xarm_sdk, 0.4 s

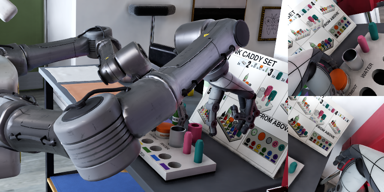R 528 -429 173, 0 0 -100, 100 -9 0, 62, tips 12 12 134, 26 90 135, 7 89 135, -11 43 71. L 542 -130 55, 0 0 -100, -94 34 0, 50, tips 13 -17 134, 26 -83 135, 7 -83 135, -11 -46 60. Base. Camera -56 -1136 525, 44 85 -31, 90 -44 6
right.set_servo_cartesian([527.7, -428.9, 173.1, 179.9, -0.2, 85.0])
right.set_gripper_position(506)
right.move_thumb(12.2, 11.6, 134.2)
right.move_index(25.8, 89.7, 135.4)
right.move_middle(6.6, 89.3, 135.1)
right.move_ring(-10.8, 43.2, 71.5)
left.set_servo_cartesian([542.0, -130.4, 54.7, -179.9, 0.1, -110.1])
left.set_gripper_position(411)
left.move_thumb(13.0, -16.5, 133.8)
left.move_index(25.9, -82.7, 135.3)
left.move_middle(6.9, -83.0, 135.2)
left.move_ring(-10.9, -46.4, 60.0)
base.move(0.0, 0.0, 0.0)

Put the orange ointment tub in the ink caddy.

right.set_servo_cartesian([527.8, -428.9, 173.2, 179.9, -0.1, 85.0])
right.move_thumb(12.5, 12.2, 134.3)
right.move_index(25.8, 89.1, 135.4)
right.move_middle(6.6, 89.2, 135.1)
right.move_ring(-10.8, 43.2, 71.6)
left.set_servo_cartesian([541.8, -130.4, 52.7, -180.0, 0.0, -110.1])
left.set_gripper_position(445)
left.move_thumb(12.7, -13.8, 133.8)
left.move_index(26.1, -84.9, 135.4)
left.move_middle(6.9, -85.2, 135.4)
left.move_ring(-10.9, -46.3, 60.3)
